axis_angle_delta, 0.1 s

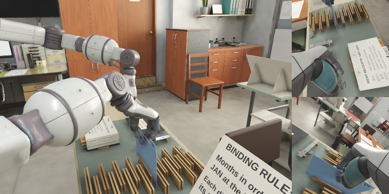R 756 80 940, 1 -1 -100, 94 34 1, 0, tips 22 49 152, 33 65 154, 9 65 153. L 638 441 932, -43 29 -86, -47 73 49, 18, tips 21 -39 153, 30 -77 154, 6 -77 155. Base. Camera 751 -590 1351, 2 94 -34, 100 -2 -2

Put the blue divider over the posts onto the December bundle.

right position: 0.0 0.2 3.1; rotation: -0.39 0.92 -0.03 0.2; thumb: 0.3 2.3 -1.0; index: -0.3 -1.2 -0.5; middle: -0.1 -1.1 -0.5
left position: 0.0 0.0 0.0; thumb: 0.0 0.1 0.0; index: 0.0 0.0 0.0; middle: 0.0 -0.1 0.0
base: 0.0 0.0 0.0
